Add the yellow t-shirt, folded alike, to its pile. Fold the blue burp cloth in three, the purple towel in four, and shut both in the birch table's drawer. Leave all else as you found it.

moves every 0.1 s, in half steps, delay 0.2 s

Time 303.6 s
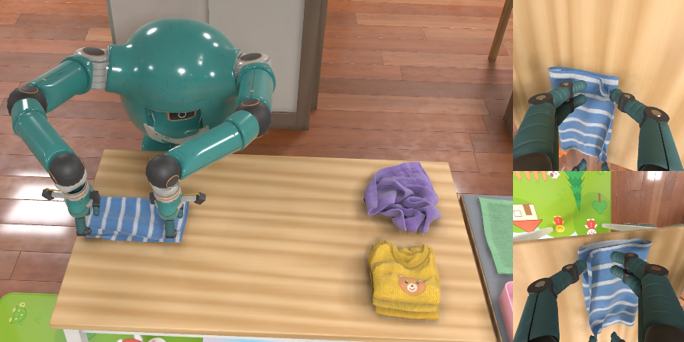C543 R404791518501597525504475597034t500474645i512525647m488525647e365743567 L455793516501597525498525403034t500526646i512475647m488475646e503744558

R500472504487500501500 L500472504487500501500
R502466507489500500500 L503466510489500502500
R501460509489500500500 L502462511489500500500
R500458513489500500500e484472520 L503458514489498500500
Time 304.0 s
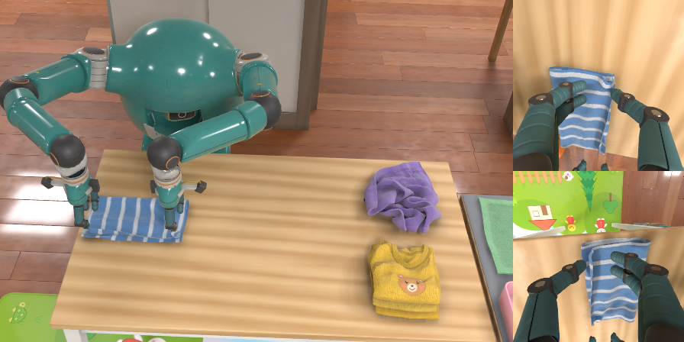C543 R404786518500599513504487599034t500474645i512525647m488525647e360739570 L456787516501599513498513401034t500526646i512475647m488475646e508739560

R500454517489500500500e485468522 L503454516489500500500
R501450520489500500500 L504450518489500500500e516464519
R501452520491500501500 L504452518491500501500
R502470511 L501470513496500500500
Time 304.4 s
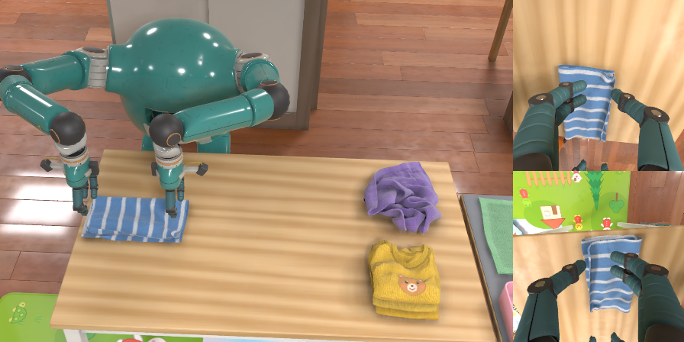C543 R404776520500600504504496600034t500474645i512525647m488525647e357733574 L456778518500600505498505400034t500526646i512475647m488475646e513734562

R501492503 L500490504498500499500
L501500498
hold
hold
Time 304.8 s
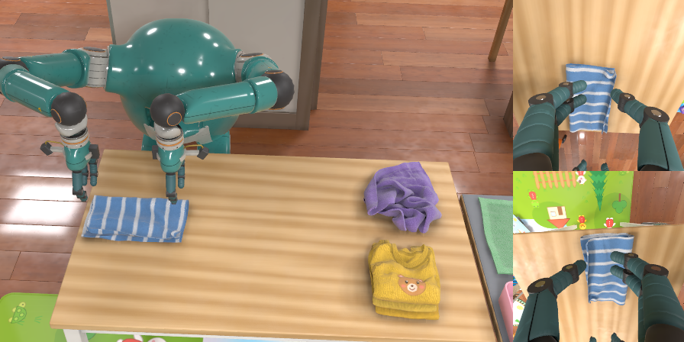C543 R405770523500600500504500600034t500474645i512525647m488525647e355729576 L457771521500600500498500400034t500526646i512475647m488475646e515729565

B500501500
B500504500
B500506500
B500509500
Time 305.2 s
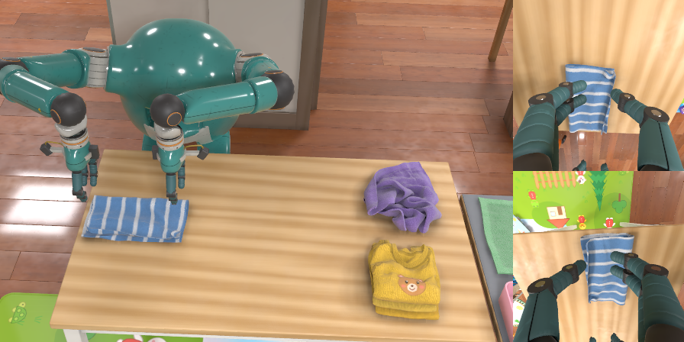C543 R405770523500600501504499600034t500474645i512525647m488525647e355729576 L457771521500600500498500400034t500526646i512475647m488475646e515729565

B500511500
B500513500
B499515500
R500500500498500499500 B499518500
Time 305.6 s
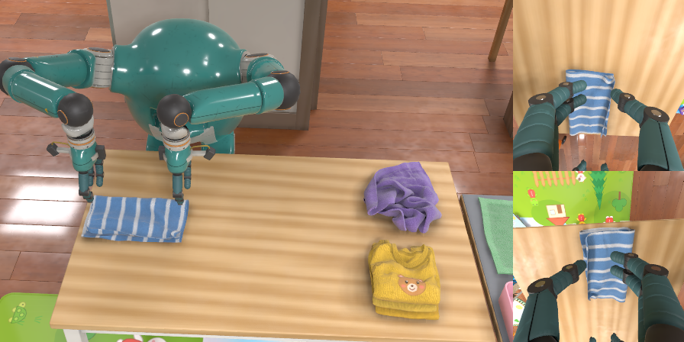C543 R409770523500600501504499600034t500474645i512525647m488525647e359730576 L461771521500600500498500400034t500526646i512475647m488475646e519729565

B500520500
B500522500
B499524500
B499526500
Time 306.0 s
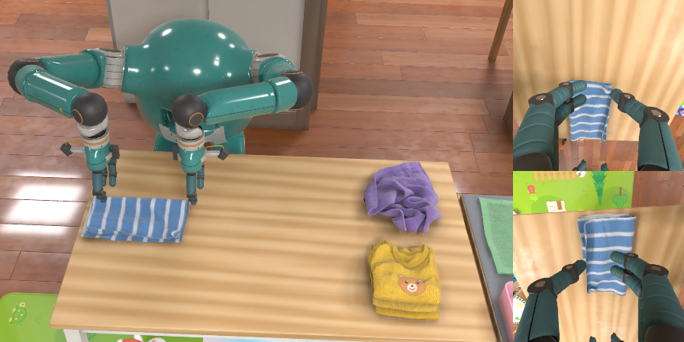C543 R417770523500600500504500600034t500474645i512525647m488525647e366730576 L470771521500600500498500400034t500526646i512475647m488475646e527729565

B499528500
B499529500
B499531500
B499533500
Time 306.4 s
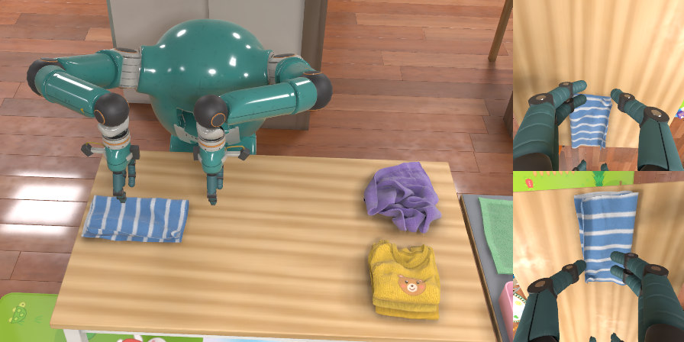C543 R429770523500600500504500600034t500474645i512525647m488525647e378730576 L481771521500600500498500400034t500526646i512475647m488475646e538729565

B499534501
B499535501
R500500500 B499536500
B499537500
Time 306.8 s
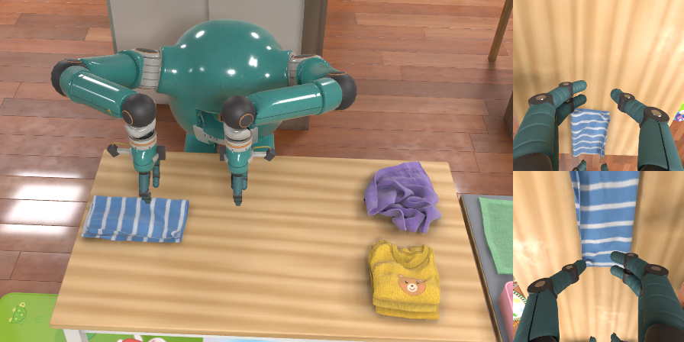C543 R444770522500600500504500600034t500474645i512525647m488525647e392730576 L496771520500600500498500400034t500526646i512475647m488475646e552729565

B499538500
B499538500
B499539500
B499540500
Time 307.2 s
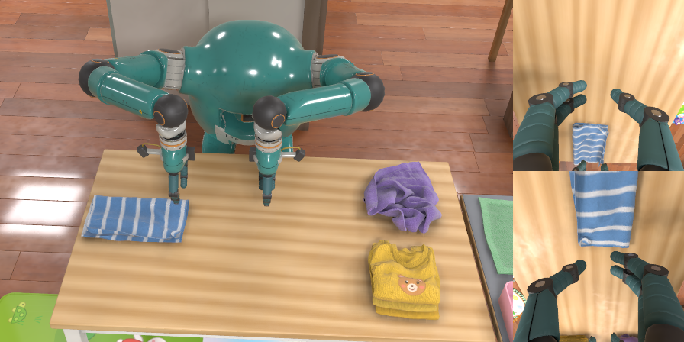C543 R461770522500600500504500600034t500474645i512525647m488525647e409730575 L513771520500600500498500400034t500526646i512475647m488475646e569729564

B499539500
B499539500
B499540500
B499539500
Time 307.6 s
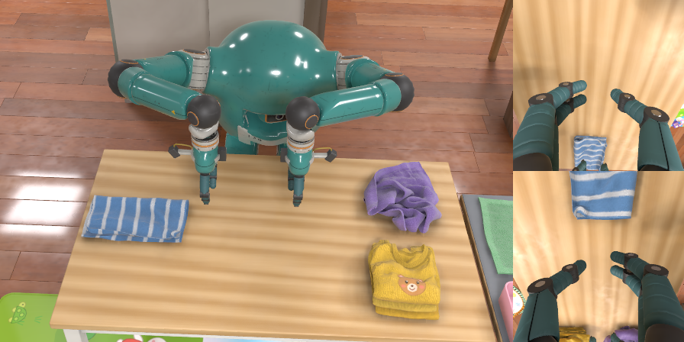C543 R478770522500600500504500600034t500474645i512525647m488525647e426730575 L530771520500600500498500400034t500526646i512475647m488475646e586729564

B499539501
B499538501
B499538500
B499537500
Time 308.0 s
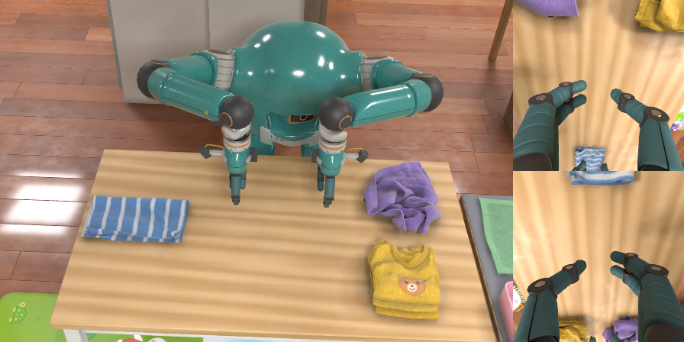C543 R495770522500600500504500600034t500474645i512525647m488525647e444730575 L548771520500600500498500400034t500526646i512475647m488475646e604729564

B499535500
B499534500
B499533500
B499532500
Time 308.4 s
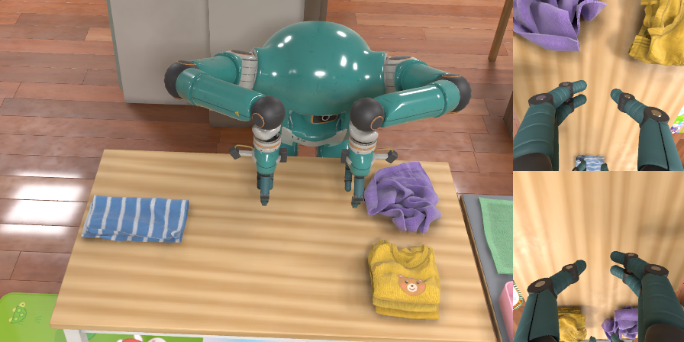C543 R512770522500600500504500600034t500474645i512525647m488525647e460730575 L564771520500600500498500400034t500526646i512475647m488475646e620729564

B499530500
B499528500
B499526500
B500525500
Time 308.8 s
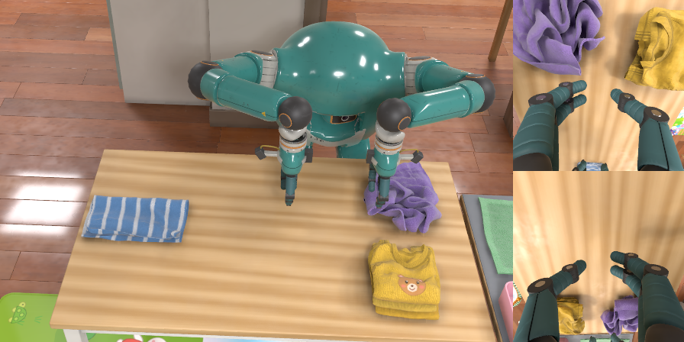C543 R526770522500600500504500600034t500474645i512525647m488525647e474730575 L578771520500600500498500400034t500526646i512475647m488475646e634729564

B500523500
B499521500
B499518500
B500516500
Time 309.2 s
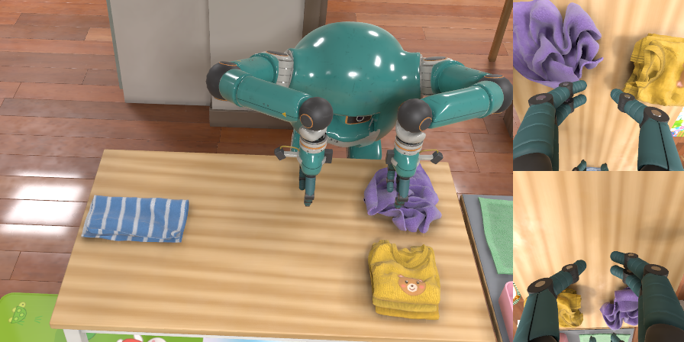C543 R536770521500600500504500600034t500474645i512525647m488525647e485730574 L589771519500600500498500400034t500526646i512475647m488475646e645729564

B500514500
B500512500
B499509500
B499507500
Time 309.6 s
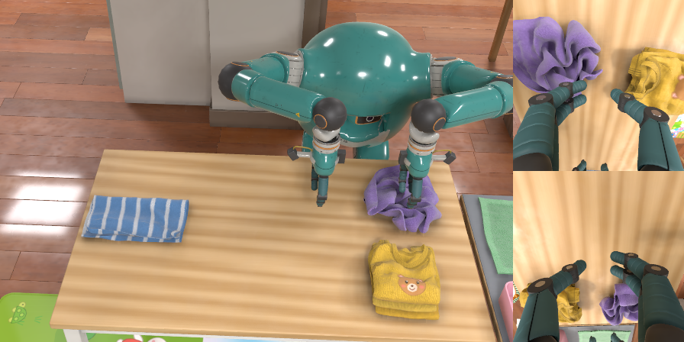C543 R543770521500600500504500600034t500474645i512525647m488525647e493730574 L595771519500600500498500400034t500526646i512475647m488475646e653729564

B500504500
hold
hold
hold
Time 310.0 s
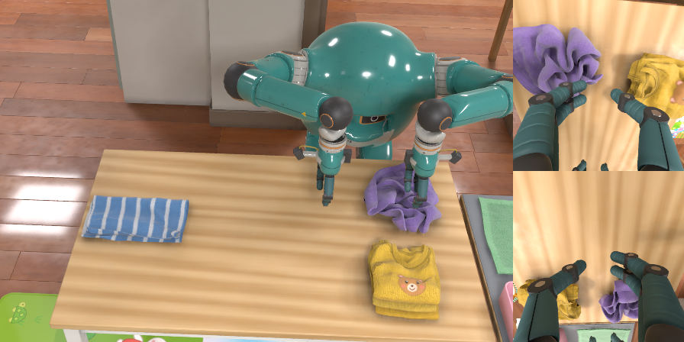C543 R546770521500600500504500600034t500474645i512525647m488525647e496730574 L598771519500600500498500400034t500526646i512475647m488475646e656729564

hold
hold
hold
R519500507500516500500 L511500532500498500500t500499500i500501500m500501500
R537500516500532500500 L524502562500496500500t500496499i500502499m500502499
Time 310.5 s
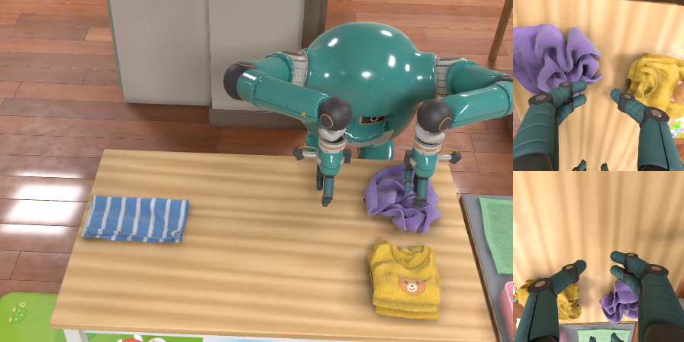C543 R545770521500600500504500600034t500474645i512525647m488525647e496730574 L598771519500600500498500400034t500526646i512475647m488475646e656729564

R546500519500538500500 L529502571500496500500t500499500i500501500m500499500
R542500518500538500500 L523504569500496500500m500501500
R537502514500536500500 L520506565500496500500
R537502514500536500500e522486500 L521506563500494500500
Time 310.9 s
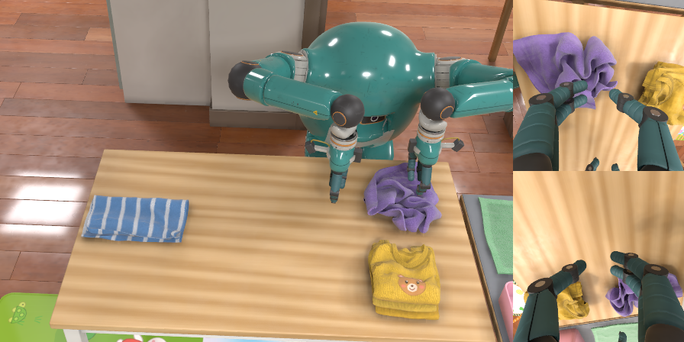C543 R553770524500600500526500596034t500474645i512525647m488525647e498728574 L603772532500600499501499400032t500524645i512476646m488476646e665728566

R535504515500536500500e518484503 L522508560500494500500
R533504515500536500500 L521508557500494500500
R532504512500536500500 L518508556500494500500
R531504514500536500500 L514510552500494500500
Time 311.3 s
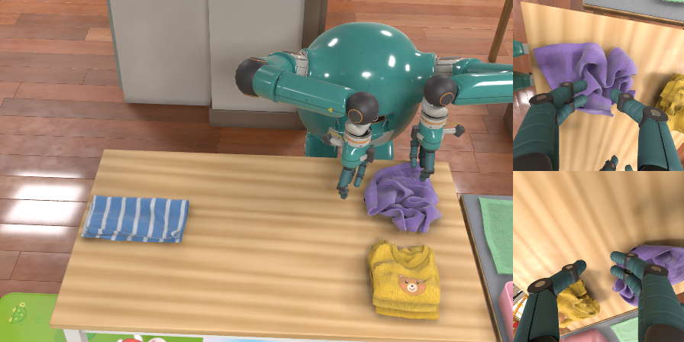C543 R561771528500600500552500586034t500474645i512525647m488525647e503726573 L607773546500600498505498400032t500525645i512476646m488476646e675727571

R527504512500534500500 L515512551499494502500
R526504512500534500500 L515514551499494502500e528512511
R524504509500534500500 L514516548500494500500
R522504508500534500500 L514520548498492499500
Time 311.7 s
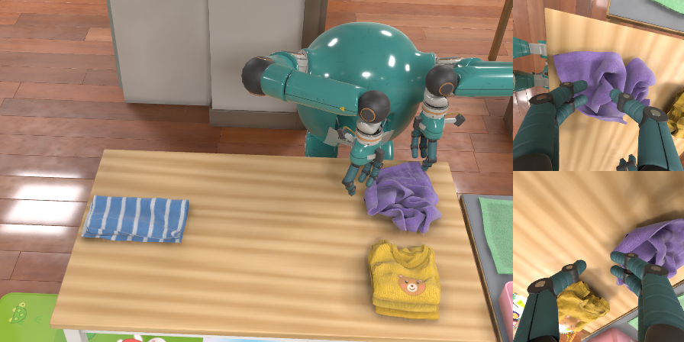C543 R568771530500600500573500569034t500474645i512525647m488525647e507724573 L611776558500600497510497401032t500525645i512476646m488476646e682727575

R520506510500534500500e508506495 L511522545497492501500
R518510509500532500500 L511522540497492501500e517510506
R516514508500532500500 L508522535e510518497
R516516508500534500500 L506522530500496500500
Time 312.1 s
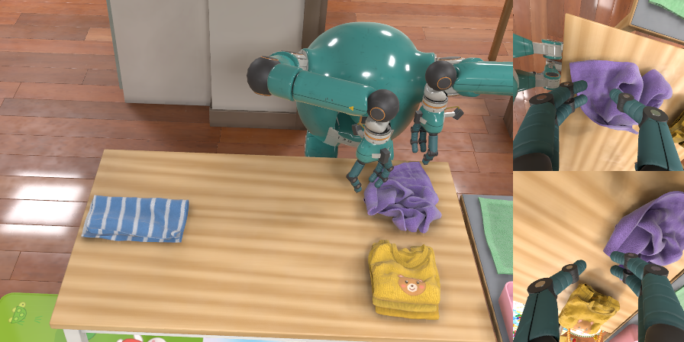C543 R573773533500600500588501548034t500474645i512525647m488525647e510724572 L614780568499600495515495401032t500525645i512476646m488476646e687728578

R516518508500532500500e505510493 L502522524500496500500
R514520508500532500500e502520488 L500522522
R512522507500532500500e503512493 L500522517500498500500
R512524507500530500500 L501520515
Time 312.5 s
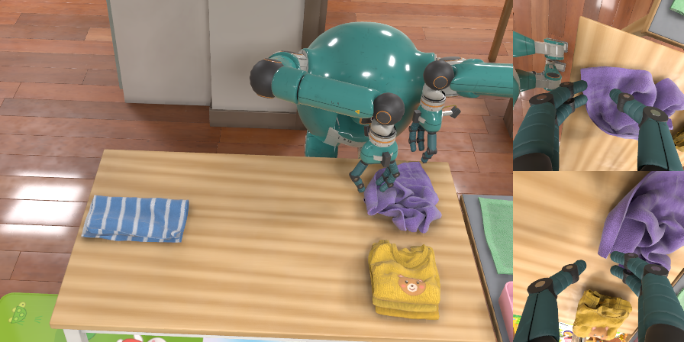C543 R576776534499600500597501524034t500474645i512525647m488525647e512725571 L615785574500600494519495402032t500525645i512476646m488476646e689731577

R511524504499530497500 L500520511
R507524503500528500500 L501520509
R504514501500518500500 L500512504
R501504503
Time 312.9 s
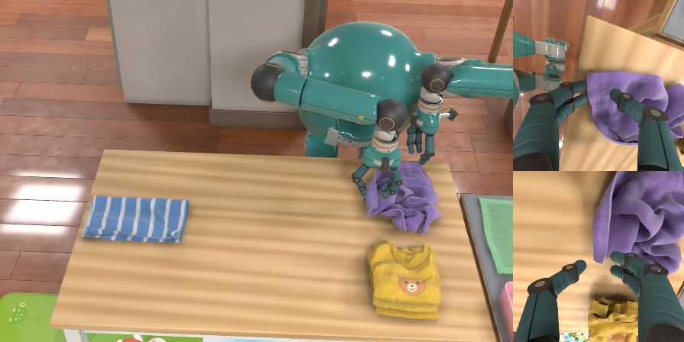C543 R579782535500600500600500501034t500474645i512525647m488525647e512727570 L615789577500600494520494402032t500525645i512476646m488476646e689732577

hold
R500500500
R501502498t500497500i500503500m500503500 L500502500502498501500
R503510499 L500512500
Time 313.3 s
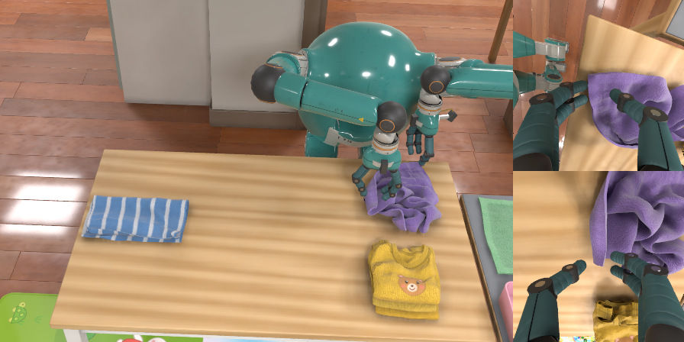C543 R579783536500600500600500495034t500474645i512525647m488525647e512727569 L615790578500600494519495402032t500525645i512476646m488476646e690732577

R502518501 L500524500504500500500
R502522501 L500528500
R500524500 L500526500504500500500
R500524500 L502522501504500500500
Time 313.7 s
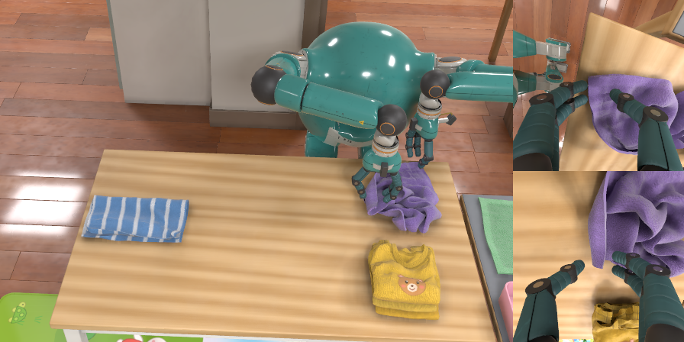C543 R579786536500600500600500496040t500471645i512528647m488528647e512728569 L615794578500600497520497402032t500525645i512476646m488476646e690734576

R500524500 L500520500504500500500
R500526500 L500518500504500500500
R500524500e501504498 L500516500504500500500
R500516500 L500510500
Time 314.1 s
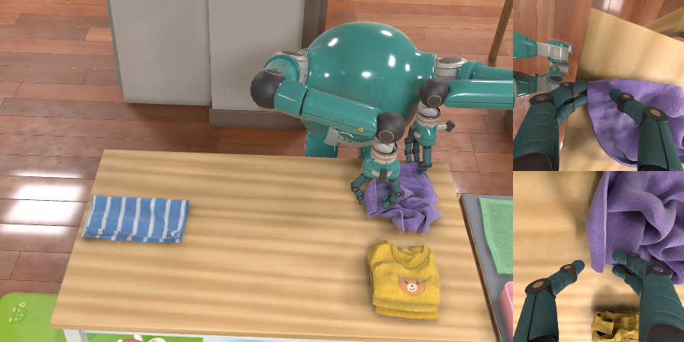C543 R579791536500600500600500496040t500471645i512528647m488528647e512731568 L615799578500600500520500402032t500525645i512476646m488476646e689736574

L500504500
hold
R500500500
hold
Rt500505500i500495500m500495500 L501504498t500496500i500505500m500504500
L501504496
Ri500495500m500495500 L502504494502500501500t500496500
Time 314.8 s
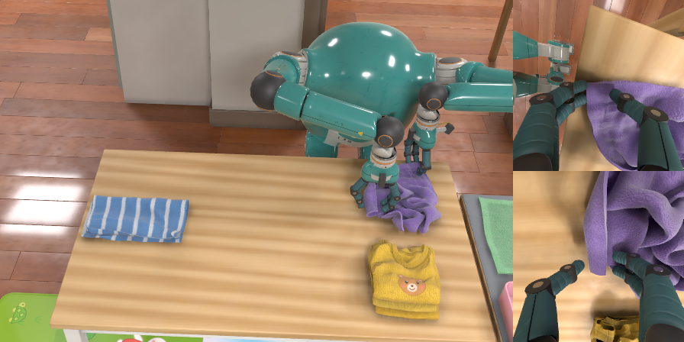C543 R579794536500600500600500496040t500471645i512528647m488528647e512731567 L615800578500600501520501402032t500525645i512476646m488476646e689738574

Rt500505500i500495500m500495500 L501504492t500496500i500505500m500504500
Rt500505500i500495500m500495500 L501504492i500505500m500504500
Ri500495500m500495500 L502502494t500497501i500505500
Rt500505500i500495500m500495500 L502502494t500497501i500505500m500504500
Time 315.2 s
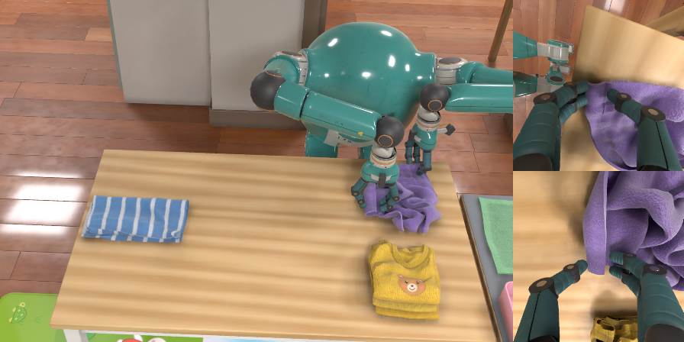C543 R579794536500600500600500496029t500476645i512523647m488523647e512731567 L615800576500600501520501402022t500520645i512481646m488480646e690738574

Rt500505500i500495500m500495500 L502504494t500497501i500505500m500504500
Ri500495500m500495500 L501504496t500497501i500505500
Rt500504500i500495500m500495500 L501502496t500497501i500505500m500504500
Rt500504500i500495500m500495500 L501504496t500497501i500505500m500504501
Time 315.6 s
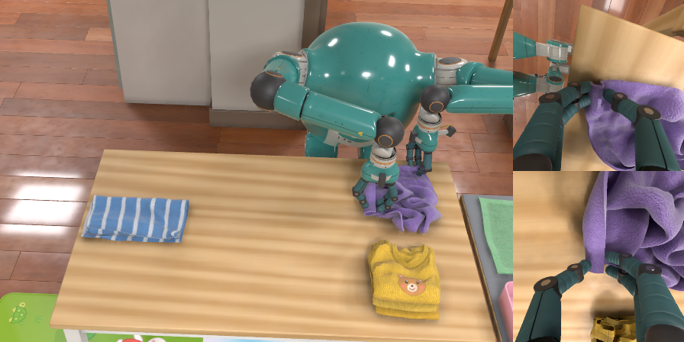C543 R579794536500600500600500496018t500482645i512517647m488517647e512731567 L616800575500600501520501402012t500515645i512487647m488484646e690738574

R498500499t500504500i500495500m500495500 L501504498t500496500i500505500m500504500
Rt500505500i500495500m500495500 L501504498t500496500i500506500m500505500
Rt500504500i500495500m500495500 Lt500495500i500506499m500506499
Rt500504500i500495500m500494500 Lt500501500i500507499
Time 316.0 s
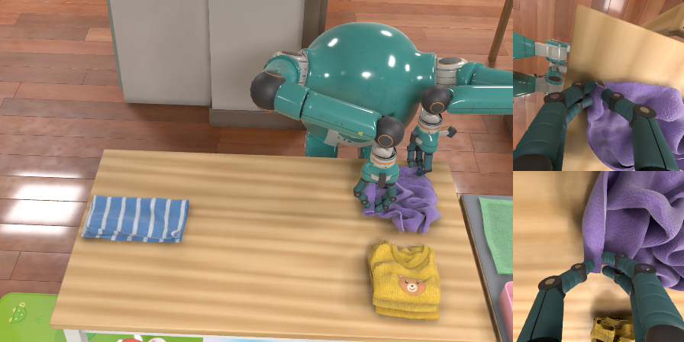C543 R579794536500600500600500496008t500487645i512512647m488512647e512731567 L616800574500600501520501402005t500511645i512491647m488488647e690739574

Rt500505500i500494500m500494500 Lt500501500i500508499m500507499
Ri500494500m500494500 Lm500507499
Rt500505500i500494499m500494499 Lm500507499
Rt500505500 Lm500507499
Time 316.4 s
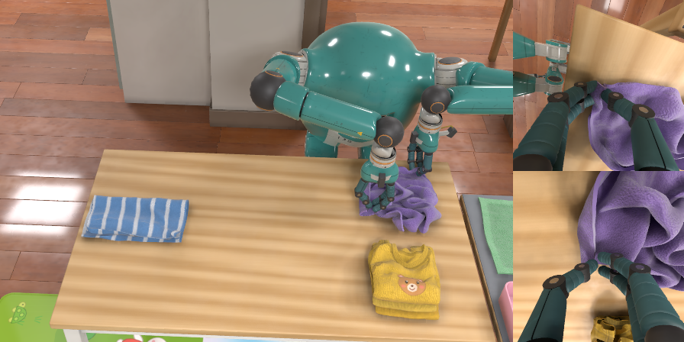C543 R579794536500600500600500496000t500491645i512506647m488506647e512731568 L616800574500600501520501402003t500511646i512494648m488490647e690739574

Rt500505500 Lm500508499
Rt500503498 Lt500496498i500506497m500505498
Rt500507496i500493497m500493497 Lt500492497i500509496m500507496
Rt500511494i500490496m500490496 Lt500488495i500512494m500509495
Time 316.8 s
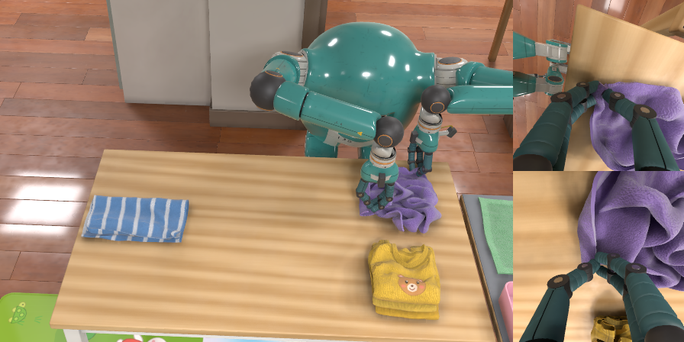C543 R579794536500600500600500496000t500494647i512503647m488503647e512731568 L616800574500600502520502402002t500513646i512495648m488493648e690739574

Ri500490496
Rm500491496
Rm500491496 Lm500509496
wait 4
Rt500507496i500495497m500495497
Rt500493500i500509500m500509500
Rt500478500i500521500m500524500
Rt500474500i500526500m500528500
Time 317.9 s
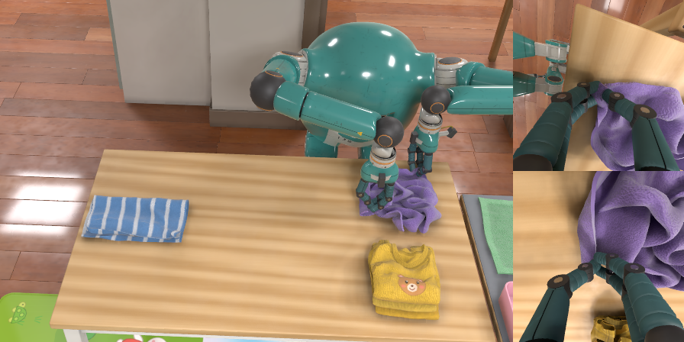C543 R579794536500600500600500496000t500495645i512501647m488501647e512731568 L616800574500600501520501402000t500512645i512497648m488494647e690739574

Ri500524500m500523500
hold
hold
hold
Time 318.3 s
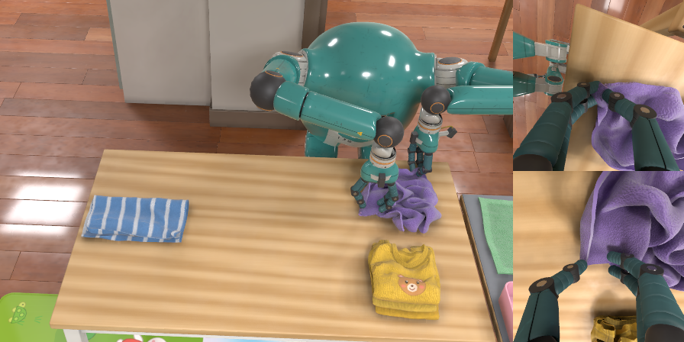C543 R579794536500600500600500496035t500472645i512523647m488525647e512731568 L616800574500600501520501402000t500512645i512497648m488494647e690739574

Rm500501500
R500498500
hold
R498498499
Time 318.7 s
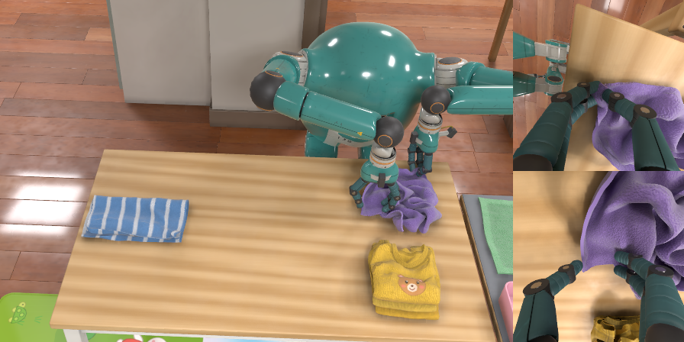C543 R579794536500600500600500496045t500468645i512531646m488530647e512731568 L616800574500600501520501402000t500512645i512497648m488494647e690739574

hold
hold
R500500500
hold
hold
R500500500
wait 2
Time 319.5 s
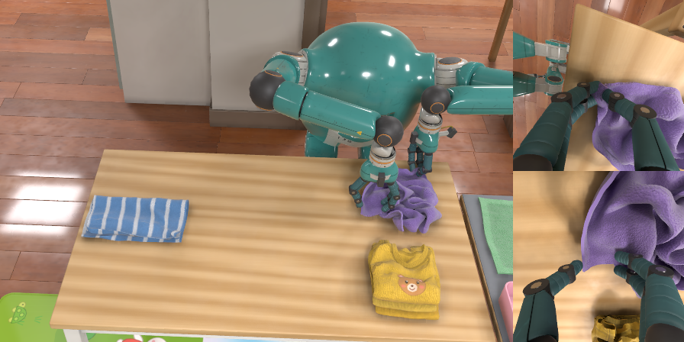C543 R579793536500600500600500496045t500468645i512531646m488530647e512731568 L616800574500600501520501402000t500512645i512497648m488494647e690739574

R490498503t500504500i500495500m500495500
R483496506501500498500
R484496509t500505500m500495500
R491500507501500498500t500501500i500499500m500499500
R493506506500500496500t500503499i500498499m500497499
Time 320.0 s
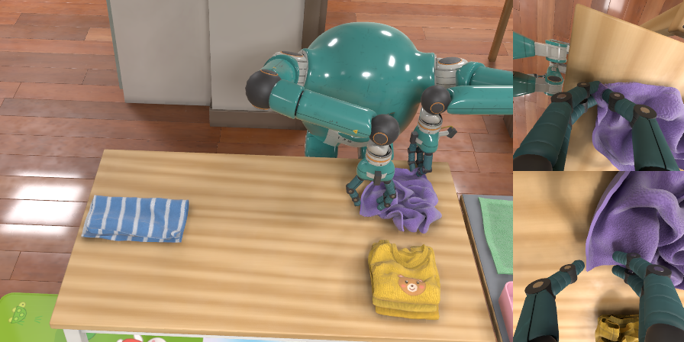C543 R576793537501600500600499496038t500471645i512527646m488527647e509731568 L616800574500600501520501402000t500512645i512497648m488494647e690739574

R496514505500500496500t500502500i500498500m500498500
R499520502500500496500t500503500m500497500
R502522501t500506499i500496499m500495499
R500522500501500498500t500500501i500499500m500500501
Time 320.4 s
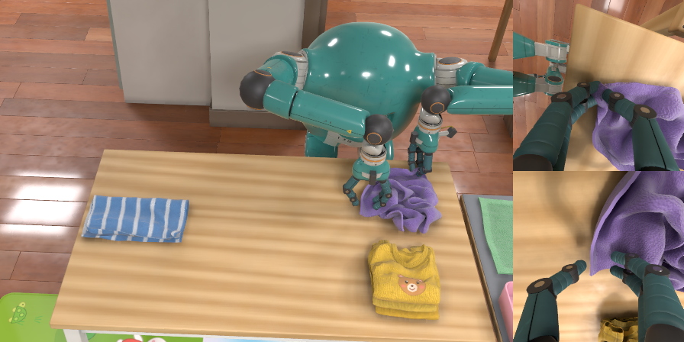C543 R575794538503600499600497496033t500474645i512525646m488524646e506732569 L616800574500600501520501402000t500512645i512497648m488494647e690739574

R500520500m500501500
R498512499i500501501
R498508499t500499500m500502500
hold
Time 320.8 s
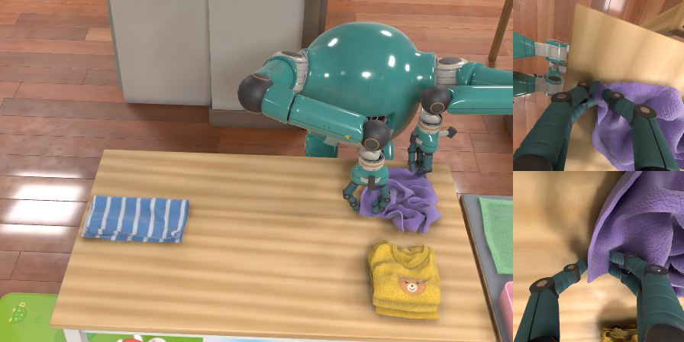C543 R576798538505600499600495496030t500475646i512523646m488522646e505734568 L616800574500600501520501402000t500512645i512497648m488494647e690739574

Rm500503501
R500508500t500505500i500498501m500498501
R503508499i500497501m500497501
R504506500t500505500i500497501m500496501
R506506500t500505500i500496501m500496500
R507508498t500505500i500496501m500495500
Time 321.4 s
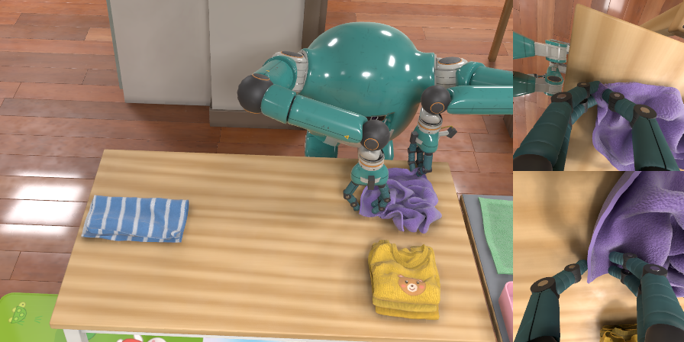C543 R576798538506600499600494496026t500478646i512522646m488521646e504734568 L616800574500600501520501402000t500512645i512497648m488494647e690739574

R507506498t500505500i500496501m500495500
R504506500t500505500i500496501e506496500
R504506500t500505500i500496501m500496501e506492502
Rt500505500i500496501m500496501e507498498
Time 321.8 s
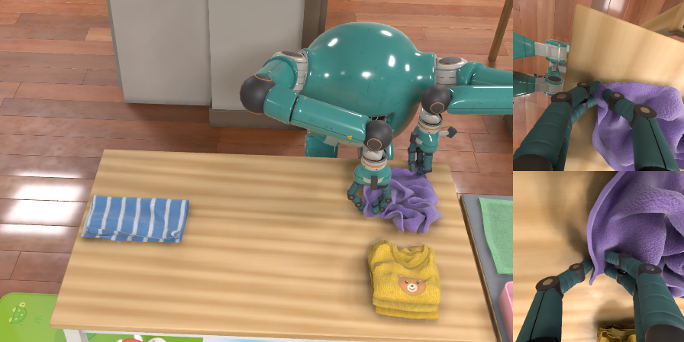C543 R577798538505600500600495496014t500484646i512516646m488515646e506734568 L616800574500600501520501402000t500512645i512497648m488494647e690739574

R503506499t500505500i500496500m500496500
R503508499t500506500i500495500m500495500
R503508499t500507499i500495500m500494500
Rt500502499i500495500
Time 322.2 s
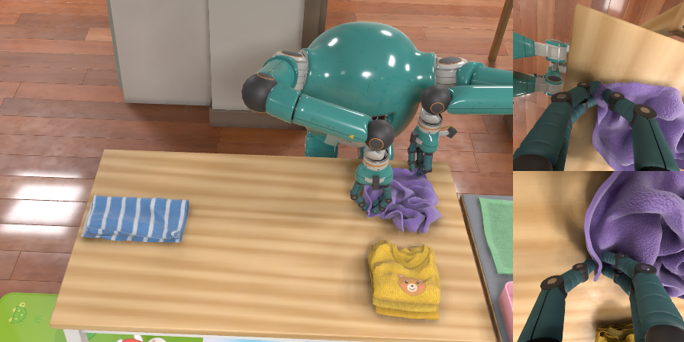C543 R578798538505600500600495496007t500488646i512512647m488511647e507733568 L616800574500600501520501402000t500512645i512497648m488494647e690739574

R501508498i500501500m500493500
Ri500501500m500492499
R500508500m500492499
Rt500506498i500497500m500496498
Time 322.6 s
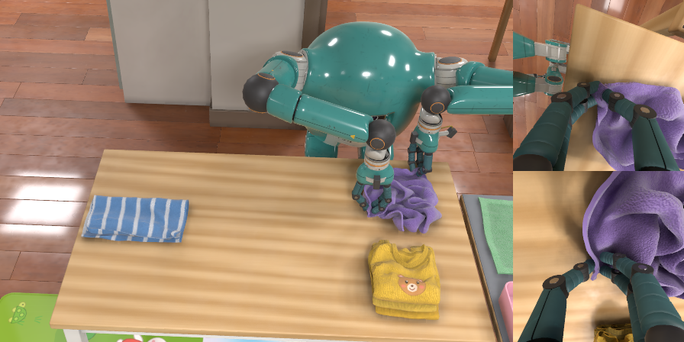C543 R579798538505600500600495496004t500488647i512510647m488508648e508733568 L616800574500600501520501402000t500512645i512497648m488494647e690739574

Rt500509496i500494498m500494496
Rt500513495i500492497m500492495
Ri500492497
Rm500491496
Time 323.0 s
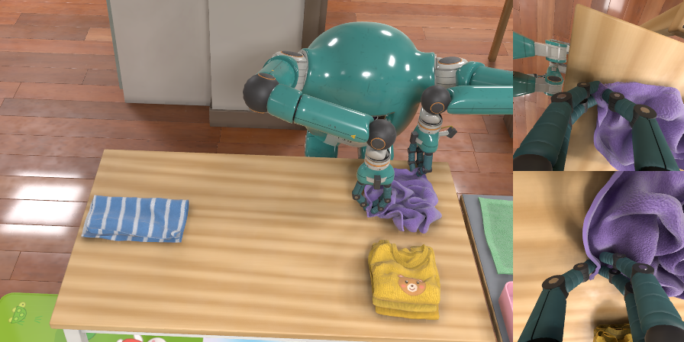C543 R579798538505600499600495496001t500489646i512509647m488506648e508733568 L616800574500600501520501402000t500512645i512497648m488494647e690739574

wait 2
R498494499500504500500 L500490500498498499500
R497480501497508501500 L500478500496496500500
R497470503497510503500 L499470497496496500500
R497466503497512503500 L499466497496498500500e498478510
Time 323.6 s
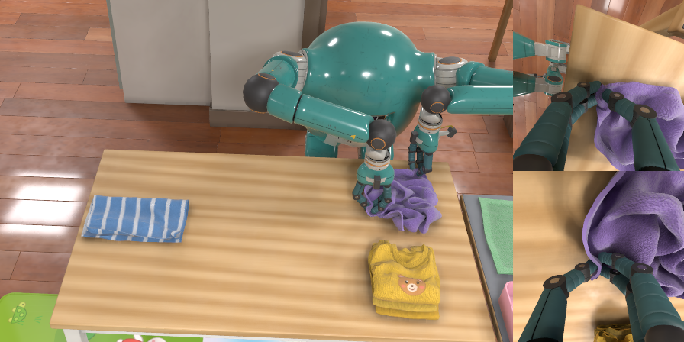C543 R579797538505600499600495495000t500491646i512507646m488506647e508733568 L616799574500600501521501402000t500512645i512497648m488495647e690738574

R497466503496514500500 L497466497494498500500
R495464502496514500500 L497464497494498500500
R492462504496516500500e491492507 L498462495493498502500
R490460505493518502500e489496507 L496462494491500501500
